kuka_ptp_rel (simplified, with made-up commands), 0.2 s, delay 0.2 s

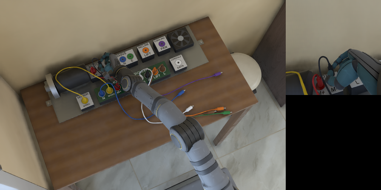R joints -7 58 8 64 34 -4 23, 748 175 90, 45 65 -62, 84 -55 3, 3, tips 16 27 91, 15 48 92, 5 38 53. Torso joints 493. Base. Camera 90 265 1424, 32 -13 -94, -41 -91 -1

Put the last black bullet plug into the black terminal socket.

PTP_REL {A1 0.09, A2 -0.12, A3 0.13, A4 0.18, A5 -0.04, A6 -0.07, A7 -0.05}
GRIP(0.0)
